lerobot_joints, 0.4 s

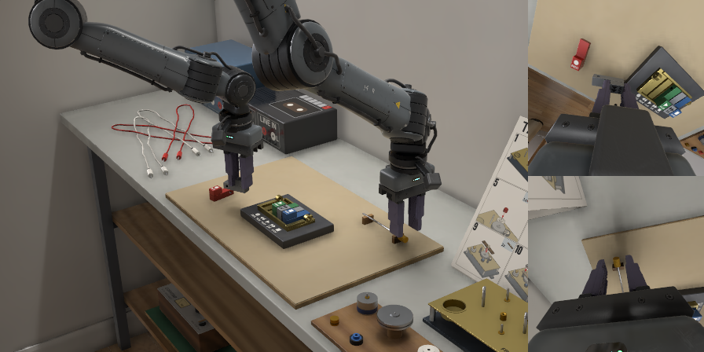R joints 15 11 -19 50 -30 -58 -48, 440 -229 56, 0 0 -100, -100 0 0, 35. L joints -17 -3 -27 84 28 -67 26, 259 88 83, 0 1 -100, 45 -89 0, 23. Torso joints 786. Base. Camera -456 -1271 807, 45 79 -42, 86 -51 -5
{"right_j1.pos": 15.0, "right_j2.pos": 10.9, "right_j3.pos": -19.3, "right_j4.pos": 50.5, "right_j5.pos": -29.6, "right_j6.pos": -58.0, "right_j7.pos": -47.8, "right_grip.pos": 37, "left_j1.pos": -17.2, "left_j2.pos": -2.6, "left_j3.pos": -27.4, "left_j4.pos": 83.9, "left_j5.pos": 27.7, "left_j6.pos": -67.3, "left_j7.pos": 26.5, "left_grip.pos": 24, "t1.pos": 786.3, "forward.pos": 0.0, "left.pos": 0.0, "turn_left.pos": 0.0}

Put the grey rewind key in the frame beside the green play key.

{"right_j1.pos": 15.0, "right_j2.pos": 10.9, "right_j3.pos": -19.3, "right_j4.pos": 50.5, "right_j5.pos": -29.6, "right_j6.pos": -58.0, "right_j7.pos": -47.8, "right_grip.pos": 37, "left_j1.pos": -12.9, "left_j2.pos": 3.6, "left_j3.pos": -34.4, "left_j4.pos": 84.0, "left_j5.pos": 14.0, "left_j6.pos": -71.0, "left_j7.pos": 11.3, "left_grip.pos": 14, "t1.pos": 786.3, "forward.pos": -0.1, "left.pos": 0.0, "turn_left.pos": 0.0}
